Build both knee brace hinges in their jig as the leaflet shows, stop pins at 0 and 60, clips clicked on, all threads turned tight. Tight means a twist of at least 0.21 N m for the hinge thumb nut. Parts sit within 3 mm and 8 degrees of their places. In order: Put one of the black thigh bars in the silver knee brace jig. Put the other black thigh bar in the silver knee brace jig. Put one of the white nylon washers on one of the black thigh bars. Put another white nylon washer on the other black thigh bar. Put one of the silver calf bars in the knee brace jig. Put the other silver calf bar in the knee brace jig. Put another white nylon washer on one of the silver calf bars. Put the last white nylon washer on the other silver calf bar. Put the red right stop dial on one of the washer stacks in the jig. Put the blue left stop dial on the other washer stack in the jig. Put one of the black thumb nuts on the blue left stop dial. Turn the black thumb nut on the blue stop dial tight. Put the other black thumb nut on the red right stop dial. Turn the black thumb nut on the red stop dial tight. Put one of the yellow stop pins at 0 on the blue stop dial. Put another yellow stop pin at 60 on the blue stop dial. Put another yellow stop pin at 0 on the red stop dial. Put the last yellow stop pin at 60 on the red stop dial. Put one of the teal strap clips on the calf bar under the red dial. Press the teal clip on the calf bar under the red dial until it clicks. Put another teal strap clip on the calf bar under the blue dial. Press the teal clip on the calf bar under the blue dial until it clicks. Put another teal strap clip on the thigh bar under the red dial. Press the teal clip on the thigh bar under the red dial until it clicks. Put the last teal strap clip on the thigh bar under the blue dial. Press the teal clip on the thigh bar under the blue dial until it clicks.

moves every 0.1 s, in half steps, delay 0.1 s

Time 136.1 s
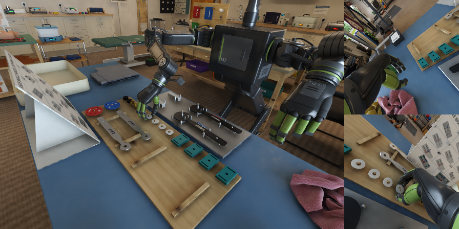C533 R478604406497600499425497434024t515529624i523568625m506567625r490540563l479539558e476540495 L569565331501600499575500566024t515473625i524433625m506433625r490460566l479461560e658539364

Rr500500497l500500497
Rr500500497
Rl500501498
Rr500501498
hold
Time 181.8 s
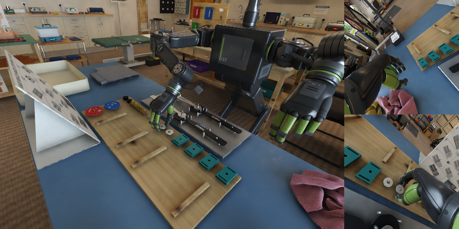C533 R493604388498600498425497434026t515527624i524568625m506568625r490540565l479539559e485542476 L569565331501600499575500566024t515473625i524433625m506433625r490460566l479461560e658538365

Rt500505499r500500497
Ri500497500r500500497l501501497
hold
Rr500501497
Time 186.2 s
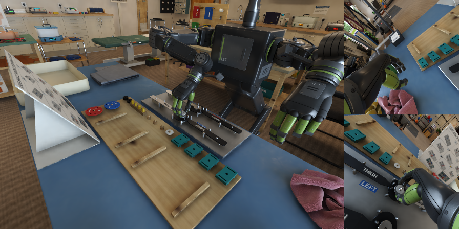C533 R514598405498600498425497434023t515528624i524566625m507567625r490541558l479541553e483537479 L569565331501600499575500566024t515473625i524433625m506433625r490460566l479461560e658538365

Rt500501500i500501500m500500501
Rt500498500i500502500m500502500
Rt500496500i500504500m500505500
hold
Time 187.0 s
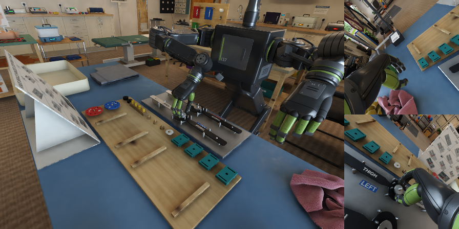C533 R514598405498600498425497434033t515523624i524571625m507572625r490541560l479541554e483537479 L569565331501600499575500566024t515473625i524433625m506433625r490460566l479461560e658538365

Rt500499500r500499505l500500503
Rt500499500m500500501r500499503
Rr500500502
Rr500500501l500499501
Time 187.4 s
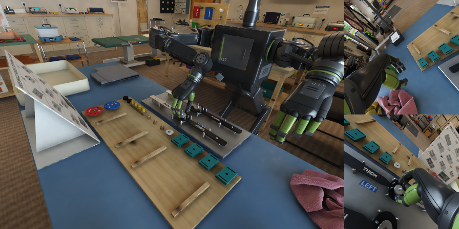C533 R514598405498600498425497434034t515522624i524572625m507572626r490540565l478541558e483537479 L569565331501600499575500566024t515473625i524433625m506433625r490460566l479461560e658538365

R499490502t500497500i500502500m500503500
R501476503r500500501
R496464494i500502500l501500501
R486460475
R474468451t500499500i500501500l501500501
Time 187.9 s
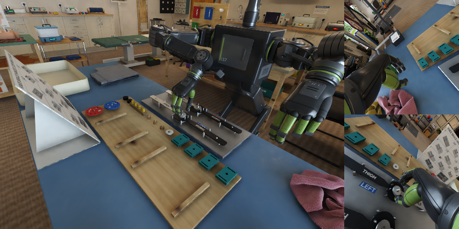C533 R513593404498600498425497434039t515520624i524574625m507575625r490540566l479540559e484533479 L569565331501600499575500566024t515473625i524433625m506433625r490460566l479461560e658538365

R462482429l500499501
R456496417
R456508417497502501500
R464520434
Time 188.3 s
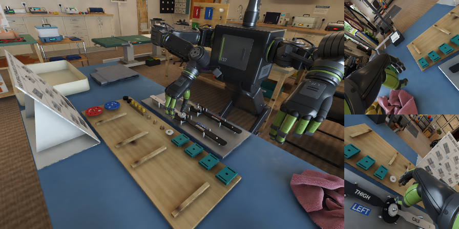C533 R505590388498600499425498434040t515519624i524575625m507575625r490540566l479539560e489534471 L569565331501600499575500566024t515473625i524433625m506433625r490460566l479461560e658538365

R477534461
R488536482
R495526496
R499512502
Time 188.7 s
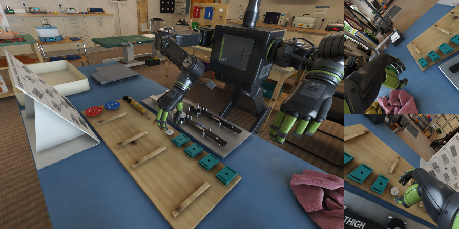C533 R500597380497600498424497435040t515519624i524575625m507575625r490540566l479539560e491538468 L569565331501600499575500566024t515473625i524433625m506433625r490460566l479461560e658538365

R501504503
hold
hold
hold
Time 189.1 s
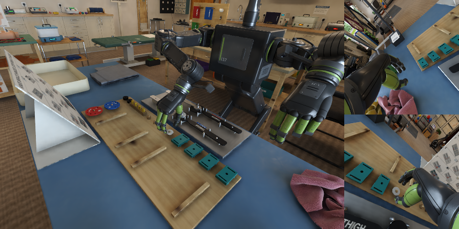C533 R500598379497600498424497435040t515519624i524575625m507575625r490540566l479539560e491539468 L569565331501600499575500566024t515473625i524433625m506433625r490460566l479461560e658538365

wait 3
R500504504
R500512504500498500500
R500518504
R499520502
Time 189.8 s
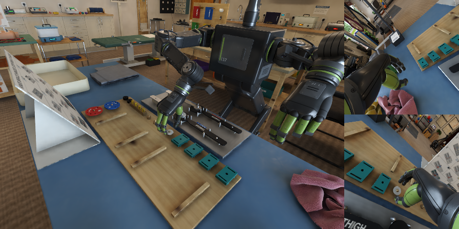C533 R500601380497600498425497434040t515519624i524575625m507575625r490540566l479539560e491540468 L569565331501600499575500566024t515473625i524433625m506433625r490460566l479461560e658538365

R501516503
R501510503
hold
hold
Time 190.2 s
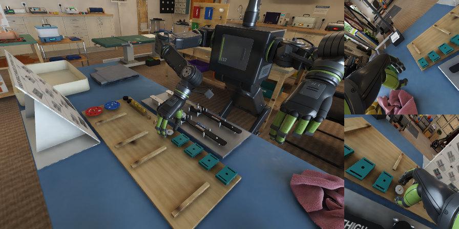C533 R500604380497600498425497434040t515519624i524575625m507575625r490540566l479539560e492541468 L569565331501600499575500566024t515473625i524433625m506433625r490460566l479461560e658538365

Rt500506500i500494500m500494500
Rt500501500i500498500m500499500
Rt501506499i500497499m500497499r500501498l500500498
Rt500504500i500494500m500494500r500501500l501500500
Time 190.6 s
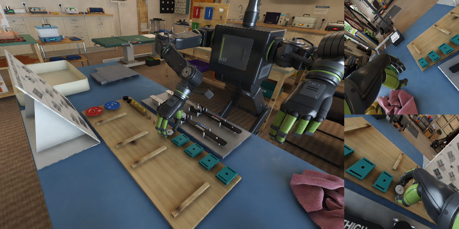C533 R500604380497600498425497434034t515522624i524571625m507572625r490540566l478539559e492541468 L569565331501600499575500566024t515473625i524433625m506433625r490460566l479461560e658538365

Rt500508500i500495500m500495500
Rt500502501i500496500m500495500r500500501l500500501
Rt500499501i500496500m500495500
Rt500502499i499497499m500498499r500500499l500500499
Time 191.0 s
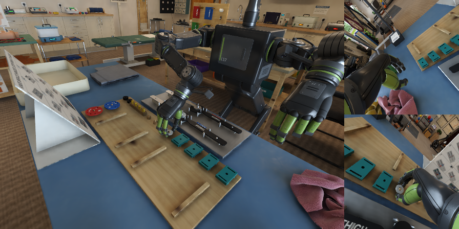C533 R500604380497600498425497434025t515526625i524566625m507566626r490541566l479539560e492541468 L569565331501600499575500566024t515473625i524433625m506433625r490460566l479461560e658538365

Rt501506498m500498499r500500497l501500497
hold
Rt501508499i500497500m499497500r500500497l501500497
Rt500506499i500496500r500500497l500500497
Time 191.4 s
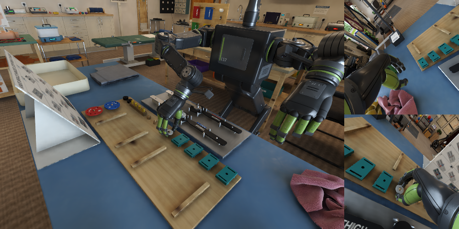C533 R500604380497600498425497434023t515527624i523566625m507566625r490540563l479539557e492541468 L569565331501600499575500566024t515473625i524433625m506433625r490460566l479461560e658538365

Rm500496499
R501496503r500500497l500501498
R501488503
R501476503
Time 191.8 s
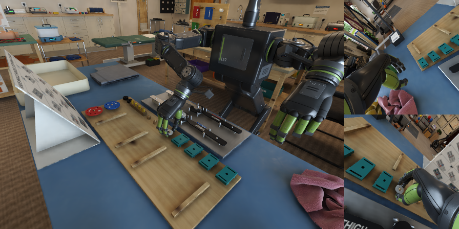C533 R500603380497600498425497434023t515527624i524565626m507565626r490540560l479540554e491541468 L569565331501600499575500566024t515473625i524433625m506433625r490460566l479461560e658538365

R504458510t500507499r500501499l500501499
R514448523
R533450548501500498500
R550460570
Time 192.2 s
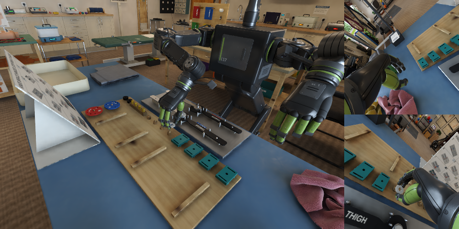C533 R504594385498600498425497434023t515527624i524565626m507565626r490541559l478541553e489535471 L569565331501600499575500566024t515473625i524433625m506433625r490460566l479461560e658538365

R557474583e481490527
R562488587e485496522
R564496588
R565498586
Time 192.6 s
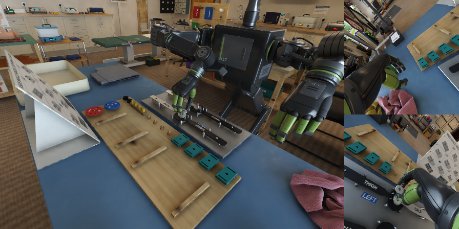C533 R518590402498600497425497434023t515527625i524565626m507565626r490541559l478541553e485533476 L569565331501600499575500566024t515473625i524433625m506433625r490460566l479461560e658538365

R561500585
R558502581
R549502567
R537504552
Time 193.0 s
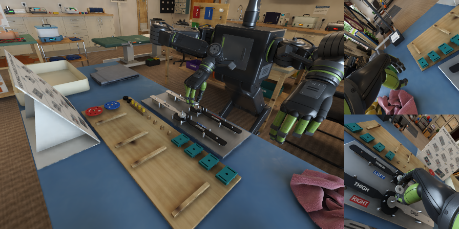C533 R530590419498600497425497434023t515527625i524565626m507565626r490541559l478541553e485532476 L569565331501600499575500566024t515473625i524433625m506433625r490460566l479461560e658538365

R522508530
R508510512
R503506503
R501502503
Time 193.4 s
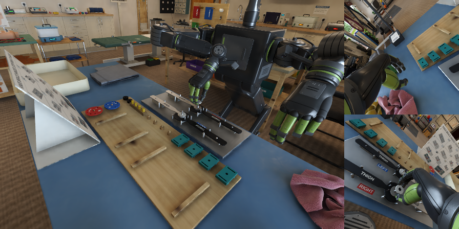C533 R533592422498600498425498434023t515527625i524565626m507565626r490541559l478541553e486534475 L569565331501600499575500566024t515473625i524433625m506433625r490460566l479461560e658538365

hold
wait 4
R499500502
R501506503
R501508503
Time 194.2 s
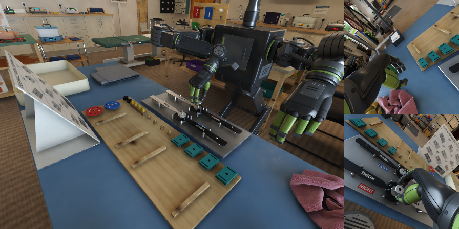C533 R533593422499600498425498434023t515527625i524565626m507565626r490541559l478541553e486534475 L569565331501600499575500566024t515473625i524433625m506433625r490460566l479461560e658538365

R501508503
R499508502
R499508502
R499506504
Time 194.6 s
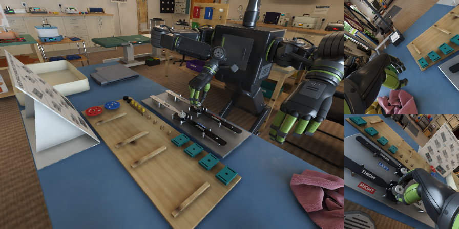C533 R533595422499600498425498434023t515527624i524565626m507565626r490541559l478541553e486535475 L569565331501600499575500566024t515473625i524433625m506433625r490460566l479461560e658538365

R500506504
R501506503
R501506503
R499506502
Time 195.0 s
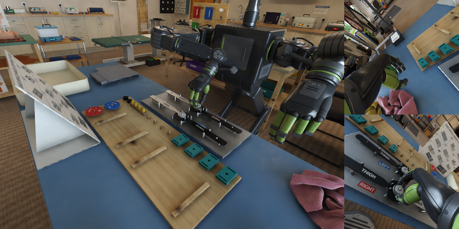C533 R533597422499600498425498434023t515527624i524565626m507565626r490541559l478541553e486536475 L569565331501600499575500566024t515473625i524433625m506433625r490460566l479461560e658538365

hold
hold
Rt500505499i500497499m500499500
Rt500502500i500499500
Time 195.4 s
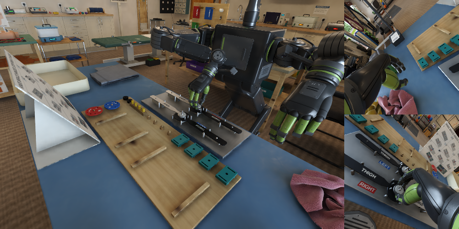C533 R533597422498600498425498434023t515527625i524565626m507565625r490541559l478541553e486537475 L569565331501600499575500566024t515473625i524433625m506433625r490460566l479461560e658538365

Rt500499500i500501500m500501500
Rt500497500i500504500m500503500
Rt500495500i500506500m500506500
Rt500495500i500506500m500508501r500500502l500500502
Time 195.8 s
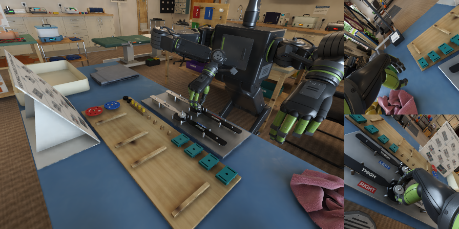C533 R533598422499600498425498434027t515524625i524568626m507566625r490541559l478541553e486537475 L569565331501600499575500566024t515473625i524433625m506433625r490460566l479461560e658538365

Rt500498500m500507501l500500503
Rm500502500l500499503
Rr500500502l500500503
Rl500500502
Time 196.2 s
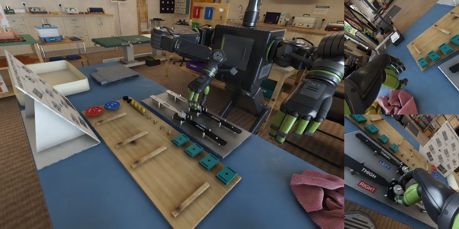C533 R533598422499600498425498434036t515521625i524572626m507572625r490541562l478540557e486537475 L569565331501600499575500566024t515473625i524433625m506433625r490460566l479461560e658538365

Ri500499500r500500502l500500502
Rr500500502
hold
R501494503t500498500i500503500m500502500r500500502l501499501
R501482503i500503500
R497470503
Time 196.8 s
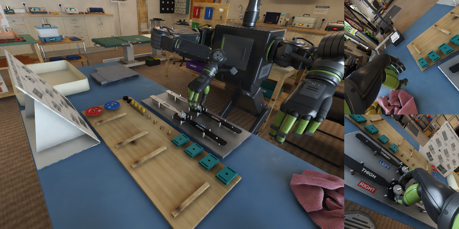C533 R533596422499600498425498434038t515520625i524574626m507574625r490541565l479539559e486536475 L569565331501600499575500566024t515473625i524433625m506433625r490460566l479461560e658538365

R474464500500506500500r500499501l500500501
R449466499500510500500t500495500i500504500m500505500
R420478496500512500500t500483500i500516500m500516500
R398488491500514500500t500480500i500520500m500520500
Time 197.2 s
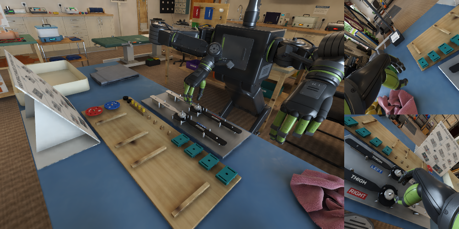C533 R522590421498600498421498439051t515514625i524580626m507580625r490540566l479539560e482532482 L569565331501600499575500566024t515473625i524433625m506433625r490460566l479461560e658538365

R389494492500514500500
R389496492500512500500
R392498491500512500500
R392496491499512502500
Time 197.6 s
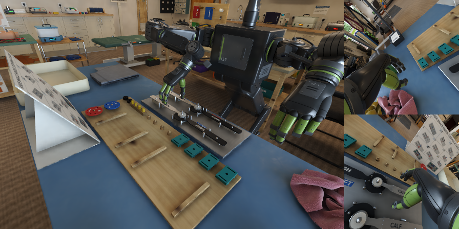C533 R498590419499600499415499447081t515499625i524595626m507595625r490540566l479539560e476531495 L569565331501600499575500566024t515473625i524433625m506433625r490460566l479461560e658538365

R391496493499512502500
R391496493499514502500
R391498493498514499500
R391498493498512499500
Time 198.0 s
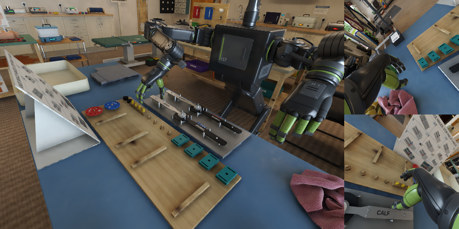C533 R474589417499600500411499455081t515498625i524595626m507595625r490540566l479539560e475532502 L569565331501600499575500566024t515473625i524433625m506433625r490460566l479461560e658538365

R391498493499512502500
R392498491499512502500
R392498491499512502500
R392498491499514502500
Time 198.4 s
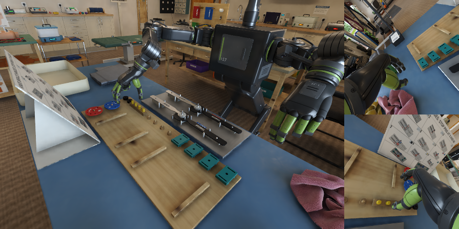C533 R450590415498600500407498463081t515498625i524595626m507595625r490540566l479539560e475533501 L569565331501600499575500566024t515473625i524433625m506433625r490460566l479461560e658538365

R394498490499514502500
R394500490497512501500
R396506491497512501500
R407516491500514500500
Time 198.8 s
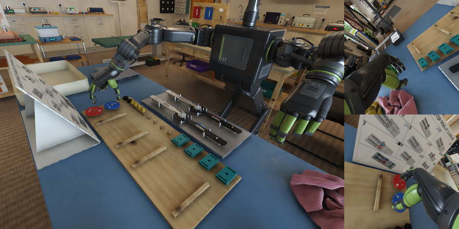C533 R426590414498600500404498473081t515498625i524595626m507595625r490540566l479539560e477536493 L569565331501600499575500566024t515473625i524433625m506433625r490460566l479461560e658538365

R432526492499514502500
R461536495499512502500
R483530500
R498518499
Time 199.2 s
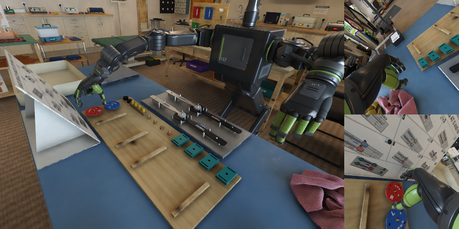C533 R415597412498600501402499480081t515498625i524595626m507595625r490540566l479539560e482541482 L569565331501600499575500566024t515473625i524433625m506433625r490460566l479461560e658538365

R501508503
hold
hold
hold
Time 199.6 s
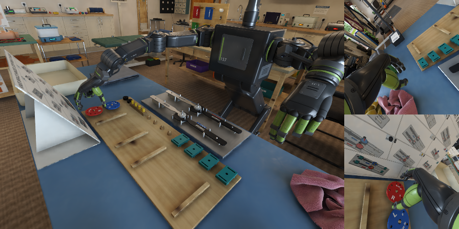C533 R415598412498600501402498480081t515498625i524595626m507595625r490540566l479539560e482542482 L569565331501600499575500566024t515473625i524433625m506433625r490460566l479461560e658538365

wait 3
R501504503
R503514503498502499500
R502520505
R500518504
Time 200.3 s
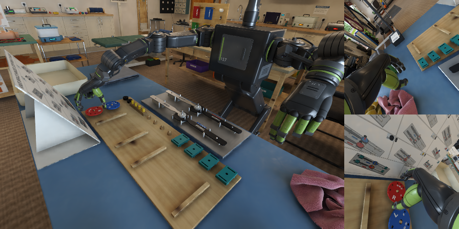C533 R416600412498600500402498481081t515498625i524595626m507595625r490540566l479539560e482543482 L569565331501600499575500566024t515473625i524433625m506433625r490460566l479461560e658538365

R500514504
R501510503
hold
hold
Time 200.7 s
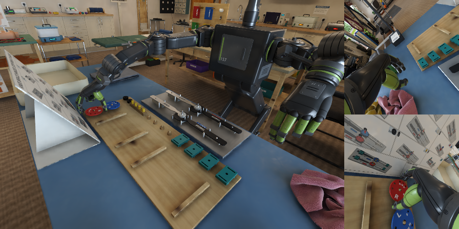C533 R416604413498600500402498481081t515498625i524595626m507595625r490540566l479539560e482544482 L569565331501600499575500566024t515473625i524433625m506433625r490460566l479461560e658538365

hold
Rt500510500i500490500m500490500
hold
R501498503t500501500i500501500m500499500
Rt500504500i499500500m500498500r500500499l500500498
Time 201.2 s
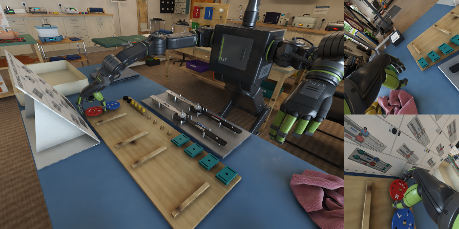C533 R416604413498600500402498481068t515505625i524587626m507588625r490540566l479539560e482544482 L569565331501600499575500566024t515473625i524433625m506433625r490460566l479461560e658538365

Rt501509500i499497500m500496500r500500497
Rt501510500m500494500l501500497
Rt500509500i500495500m500494499r500500497
Rt500509500m500493499r500500497l501501497
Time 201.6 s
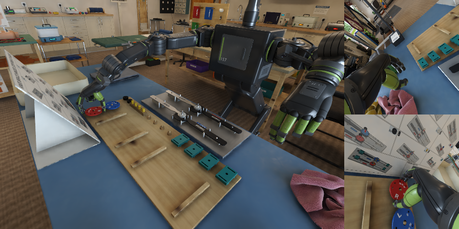C533 R416604413498600500402498481066t515506625i524588626m507588625r491540563l479539557e482544482 L569565331501600499575500566024t515473625i524433625m506433625r490460566l479461560e658538365

hold
Rr500500497l500500498
Rr499500497l500500498
hold
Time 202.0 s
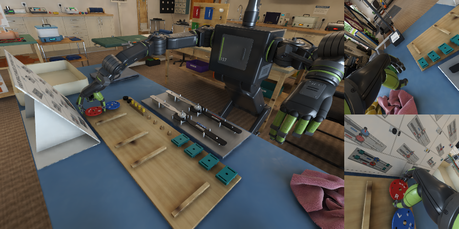C533 R416604412498600500402498481066t515506625i524588626m507588625r490540559l479540554e482544482 L569565331501600499575500566024t515473625i524433625m506433625r490460566l479461560e658538365

Rr500501498l500501498
R501492503
R501482503
R507466505500498500500r499501499l500501499
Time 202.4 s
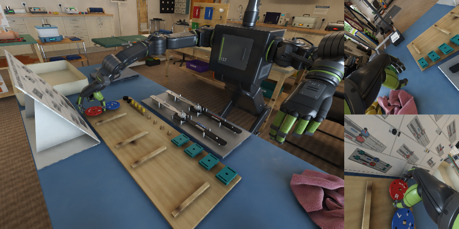C533 R416602412498600500402498481066t515506625i524588626m507588625r491541557l479541552e482544482 L569565331501600499575500566024t515473625i524433625m506433625r490460566l479461560e658538365

R517450507500492500500
R540444507500488500500
R572454509500488500500r500502499l500500499
R596468513500488500500
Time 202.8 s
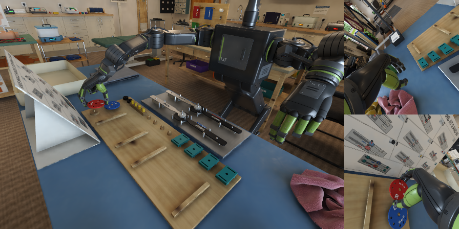C533 R425592413498600500403498474066t515506625i524588626m507588625r490542556l478542551e477537492 L569565331501600499575500566024t515473625i524433625m506433625r490460566l479461560e658538365

R607484513501488498500
R611494512501488498500
R611498512501488498500
R611498512501488498500
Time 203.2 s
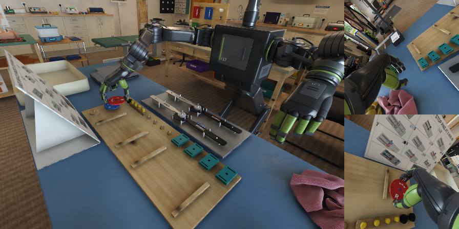C533 R448590415497600499406497465066t515506625i524588626m507588625r490543556l478542551e475534501 L569565331501600499575500566024t515473625i524433625m506433625r490460566l479461560e658538365

R611500512501486498500
R613500513501486498500
R613500513501488498500
R612500511501488498500
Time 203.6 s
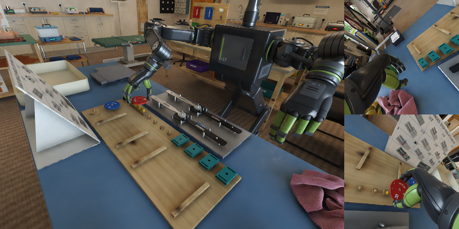C533 R473590417498600499410498456066t515506625i524588626m507588625r490543556l478542551e475532502 L569565331501600499575500566024t515473625i524433625m506433625r490460566l479461560e658538365

R612500511501486498500
R613500513501486498500t499510500
R613498513501488498500
R612498511501488498500
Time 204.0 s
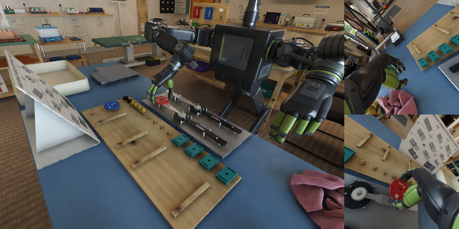C533 R497590419498600499415498448066t515506625i524588626m507588625r490543556l478542551e476532496 L569565331501600499575500566024t515473625i524433625m506433625r490460566l479461560e658538365

R612498511501488498500
R610500512500486500500
R605500512500486500500
R594502512501488498500
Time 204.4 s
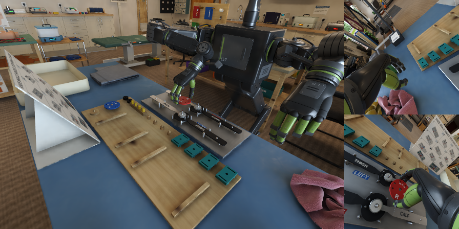C533 R521590421498600499420498440066t514506625i524588626m507588625r490543556l478542551e482532483 L569565331501600499575500566024t515473625i524433625m506433625r490460566l479461560e658538365

R578502510501488498500
R553504506500490500500
R526508506500494500500
R507510503
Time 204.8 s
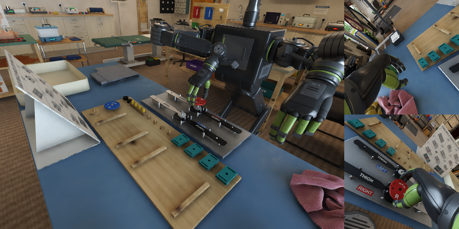C533 R533591422499600499424498434066t514506625i524588626m507588625r490543556l478542551e486533475 L569565331501600499575500566024t515473625i524433625m506433625r490460566l479461560e658538365

hold
hold
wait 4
R499500504t501510500i499496500
R498504506498502499500
